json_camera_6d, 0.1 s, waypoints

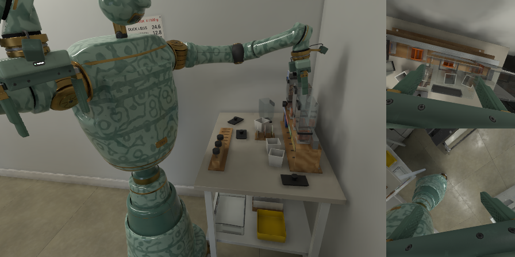R -273 -22 449, 10 89 45, -61 41 -68, 110. L 453 -169 931, 25 88 40, -24 45 -86, 92. Base. Camera 610, -10 -89 -45
{"right": {"position": [-0.273, -0.022, 0.449], "rotation": [0.789, 0.206, -0.578, -0.606, 0.413, -0.680], "gripper": 0.110}, "left": {"position": [0.453, -0.169, 0.931], "rotation": [0.939, -0.119, -0.321, -0.237, 0.451, -0.860], "gripper": 0.092}, "base": [0.000, 0.000, 0.000]}

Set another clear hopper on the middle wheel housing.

{"right": {"position": [-0.274, -0.021, 0.448], "rotation": [0.789, 0.203, -0.580, -0.606, 0.412, -0.680], "gripper": 0.110}, "left": {"position": [0.452, -0.169, 0.930], "rotation": [0.938, -0.118, -0.326, -0.242, 0.452, -0.859], "gripper": 0.087}, "base": [0.000, 0.000, 0.000]}
